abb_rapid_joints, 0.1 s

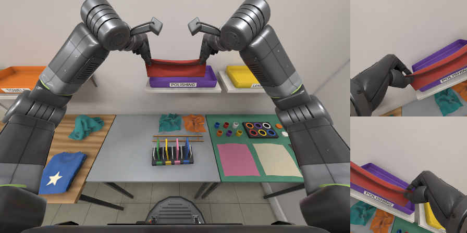R joints 80 28 -46 105 39 -94 54, 559 -112 511, 37 14 -92, 93 0 37, 0, tips 15 39 125, 16 53 126, 7 45 63, -10 42 56, -22 41 51. L joints 84 31 -52 105 42 -90 57, 560 100 512, 37 -14 -92, -93 0 -38, 0, tips 15 -37 125, 17 -52 126, 7 -45 63, -10 -43 56, -22 -42 51. Torso joints 392. Base. Head 0 47. Camera 76 -5 703, 68 0 -74, 0 -100 0
T_ROB_R: MoveAbsJ [80.4,28.5,-46.2,105.4,39.0,-93.7,53.6], vmax, fine, tool0;
T_ROB_R: g_MoveTo 0.0;
T_ROB_R: Set_thumb [15.0,39.1,124.9];
T_ROB_R: Set_index [16.3,53.4,126.2];
T_ROB_R: Set_middle [6.7,44.8,62.5];
T_ROB_R: Set_ring [-10.4,42.5,56.0];
T_ROB_R: Set_little [-21.6,41.5,51.3];
T_ROB_L: MoveAbsJ [84.1,30.9,-51.7,105.1,42.2,-90.4,57.1], vmax, fine, tool0;
T_ROB_L: g_MoveTo 0.0;
T_ROB_L: Set_thumb [15.5,-37.0,125.0];
T_ROB_L: Set_index [16.8,-51.9,125.7];
T_ROB_L: Set_middle [6.6,-45.0,62.6];
T_ROB_L: Set_ring [-9.7,-42.9,55.9];
T_ROB_L: Set_little [-21.9,-42.0,50.9];
Set_torso [391.9];
Set_base [0.0,0.0,0.0];
Set_head [-0.1,47.1];

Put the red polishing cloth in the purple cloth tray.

T_ROB_R: MoveAbsJ [80.6,28.1,-46.4,105.5,38.9,-94.0,53.8], vmax, fine, tool0;
T_ROB_R: Set_thumb [15.8,54.6,119.4];
T_ROB_R: Set_index [18.9,36.7,119.7];
T_ROB_R: Set_middle [6.7,44.8,62.4];
T_ROB_R: Set_ring [-10.6,42.4,55.8];
T_ROB_R: Set_little [-21.2,41.5,51.3];
T_ROB_L: MoveAbsJ [83.9,31.3,-51.4,105.5,42.4,-90.4,57.0], vmax, fine, tool0;
T_ROB_L: Set_thumb [16.8,-52.3,119.9];
T_ROB_L: Set_index [19.2,-36.6,120.2];
T_ROB_L: Set_middle [6.6,-44.8,63.2];
T_ROB_L: Set_ring [-9.8,-43.1,55.7];
T_ROB_L: Set_little [-21.5,-42.0,50.9];
Set_base [14.9,-28.0,0.0];
